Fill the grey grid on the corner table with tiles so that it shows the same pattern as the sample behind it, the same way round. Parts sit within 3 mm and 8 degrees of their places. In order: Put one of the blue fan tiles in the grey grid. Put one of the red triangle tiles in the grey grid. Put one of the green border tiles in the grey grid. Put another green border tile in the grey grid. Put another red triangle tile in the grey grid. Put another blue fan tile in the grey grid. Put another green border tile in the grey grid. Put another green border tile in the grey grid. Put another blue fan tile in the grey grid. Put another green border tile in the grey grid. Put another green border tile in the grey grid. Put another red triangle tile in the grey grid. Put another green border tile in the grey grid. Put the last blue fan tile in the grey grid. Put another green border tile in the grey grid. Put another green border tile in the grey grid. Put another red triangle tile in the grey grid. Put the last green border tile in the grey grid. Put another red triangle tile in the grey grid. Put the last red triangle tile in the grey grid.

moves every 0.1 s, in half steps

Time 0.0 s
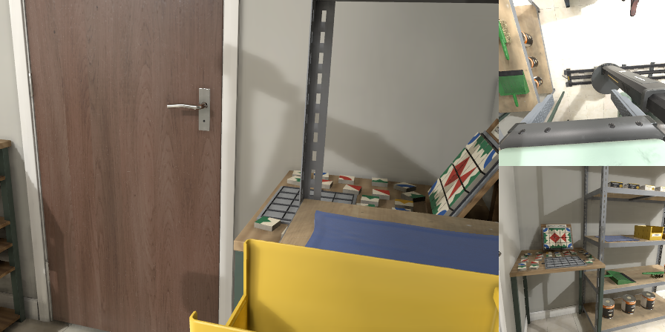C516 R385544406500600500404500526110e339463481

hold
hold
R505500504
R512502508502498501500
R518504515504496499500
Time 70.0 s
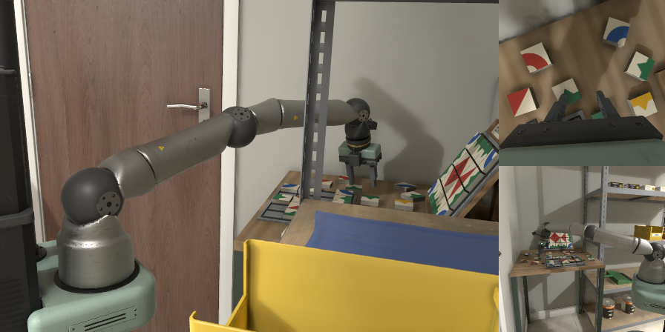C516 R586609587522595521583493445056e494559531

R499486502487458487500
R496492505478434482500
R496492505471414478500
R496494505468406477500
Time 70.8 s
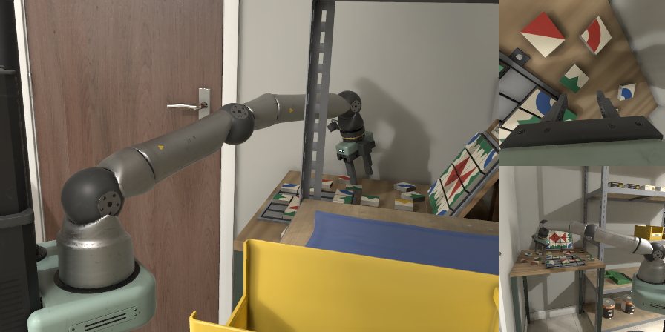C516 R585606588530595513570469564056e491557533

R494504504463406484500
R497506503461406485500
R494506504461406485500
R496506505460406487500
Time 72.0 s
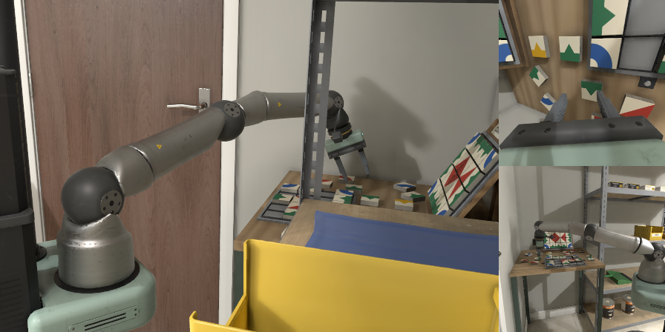C516 R582605591542591498409542506056e485556538

R494500504450410498500
R497506503448410499500
R496506505448412499500
R497510503447412501500e490510511
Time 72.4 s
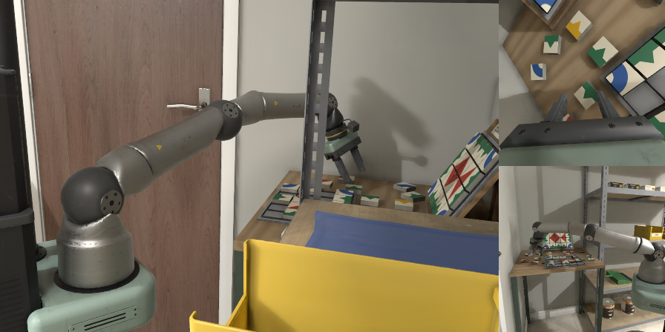C516 R581605591545589493426533441056e484556539

R494512504448416504500e490510511
R497510503459432503500e493504508
R499506502472454503500e497504501
R497504501485476501500
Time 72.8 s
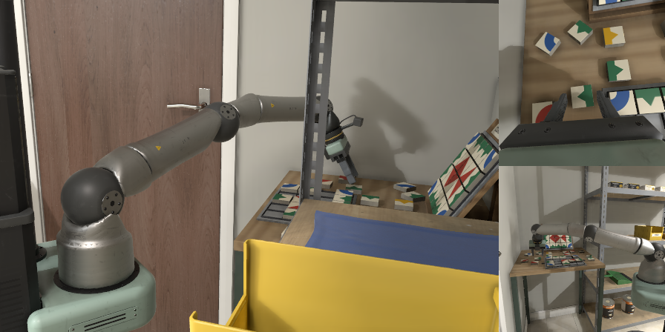C516 R581607592548587489475502403056e483558541

hold
hold
hold
R502516501500502500500
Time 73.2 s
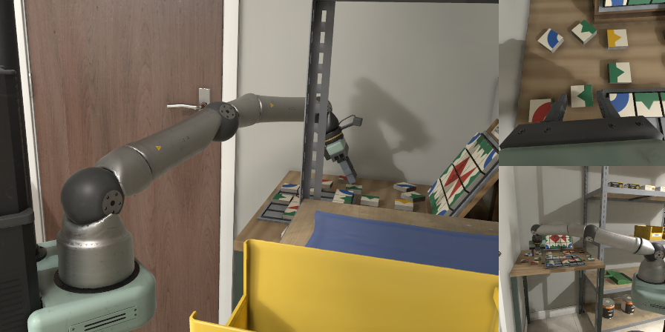C516 R581608592549587489478500403056e482557541

R502532501500504500500
R502532501
R500520500
R500512500
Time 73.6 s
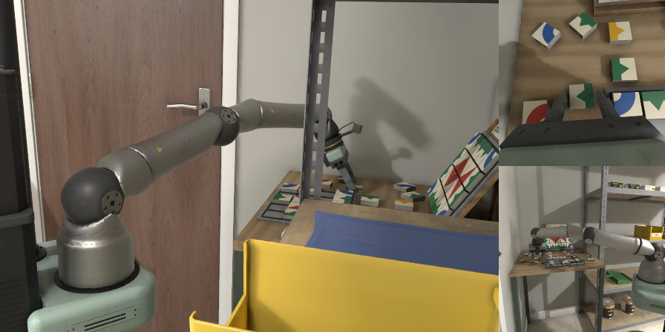C516 R581613592549587488476500403056e483560541

R499506502500500500481
R499502502
hold
hold
R500496500
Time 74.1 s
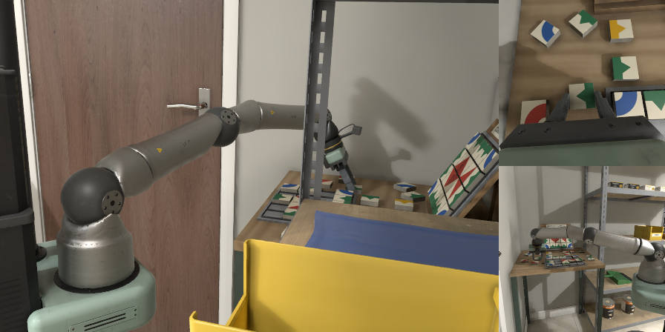C516 R581614593549587488476500403047e483561542

R500474500
R497452497500504500500
R474456489500522500500
R447474481500546500500
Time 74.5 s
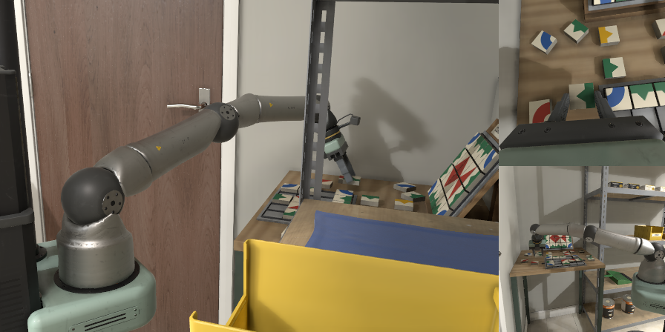C516 R577606591547587483464500407047e482558541

R416482468500574500500
R394486457499596502500
R383492453499606502500
R381500452497608501500e470496513
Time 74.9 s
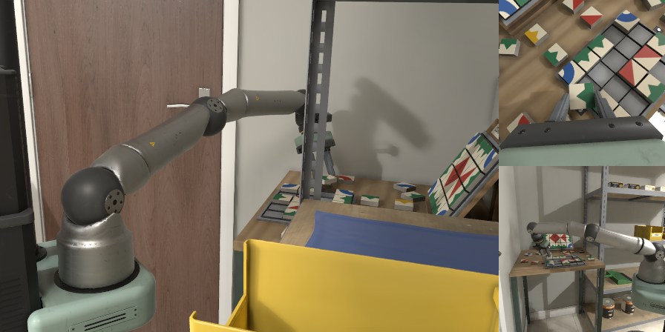C516 R554604582524587457412501453047e475555545

R378506453497606501500e463484515
R384512455499604502500e458472511
R409514464499584502500
R437514475499558502500
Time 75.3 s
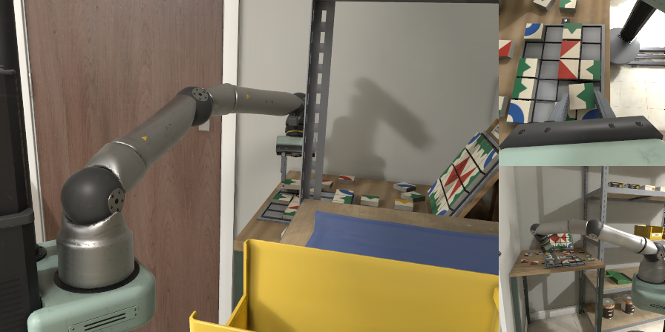C516 R532606573491587451402501519047e466550548

R466510487499530502500
R489502496
hold
hold
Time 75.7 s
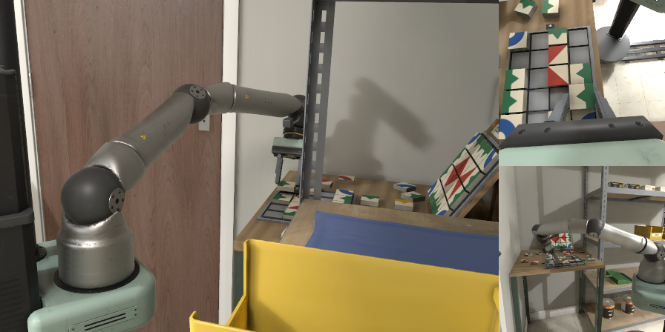C516 R529607572487587452404500527047e464548548

R500514500
R499528497
R498526499
R500518500
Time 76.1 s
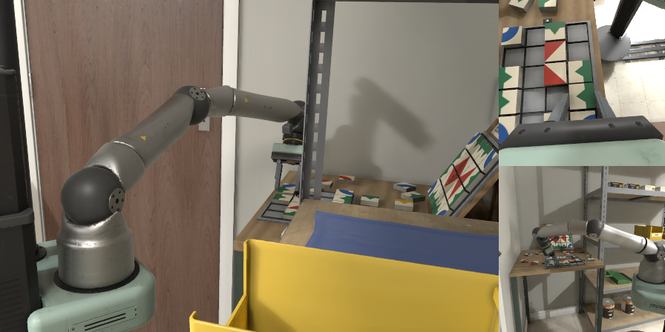C516 R529612572487587452404500527047e464549549

R502510501
R500504500500502500514
R500502500500502500509
R500498500500500500500
